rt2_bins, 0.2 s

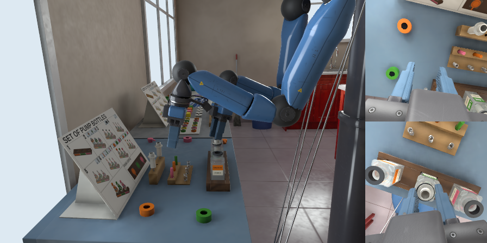R 416 -1 159, 23 12 -97, 49 -87 0, 31. L 553 216 210, 21 0 -98, 0 -100 0, 40. Base. Camera 416 1052 499, 12 -96 -26, -99 -11 -5

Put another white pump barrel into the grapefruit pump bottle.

0 153 125 138 130 126 122 145 128 128 128 128 128 128 146 128 128 128
